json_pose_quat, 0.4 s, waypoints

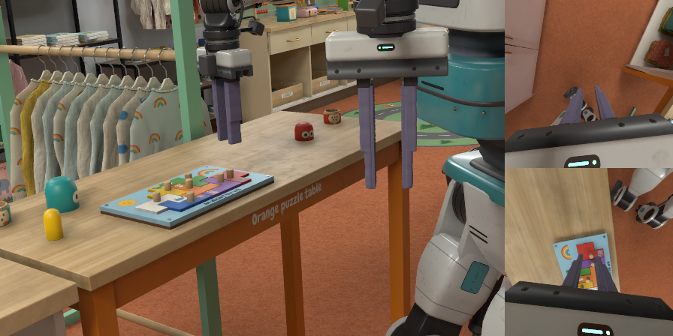R 445 -231 99, 1 0 -100, -33 94 0, 29. L 370 362 173, 0 0 -100, 91 -42 0, 29. Camera 692 1131 430, -20 -94 -28, -97 23 -7
{"right": {"position": [0.445, -0.231, 0.099], "rotation": [0.003, -0.166, 0.986, 0.000], "gripper": 0.029}, "left": {"position": [0.370, 0.362, 0.173], "rotation": [0.000, 0.842, 0.540, -0.001], "gripper": 0.029}}

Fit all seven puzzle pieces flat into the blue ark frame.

{"right": {"position": [0.423, -0.268, 0.151], "rotation": [0.000, -0.162, 0.987, 0.000]}, "left": {"position": [0.370, 0.361, 0.173]}}
